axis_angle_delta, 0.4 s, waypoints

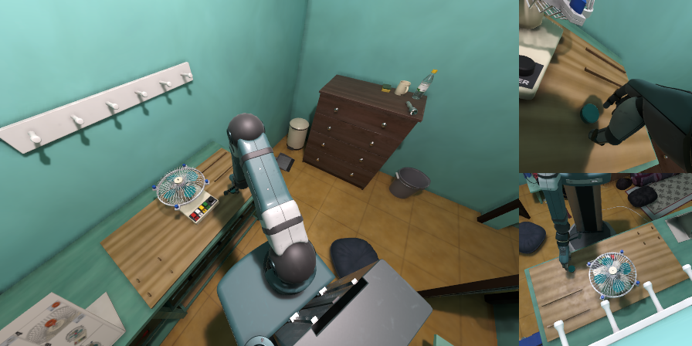R 573 -66 837, 4 -1 -100, 99 -16 4, 33, tips 15 14 124, 15 80 126, 6 44 74. Base. Camera 5 131 1666, 54 -35 -77, -54 -84 0

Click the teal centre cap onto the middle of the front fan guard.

position: 1.5 1.3 -2.8; rotation: 0.00 0.02 1.00 1.4; thumb: 0.0 0.0 0.0; index: 0.0 0.0 0.0; middle: 0.0 0.0 0.0
base: 0.0 0.0 0.0
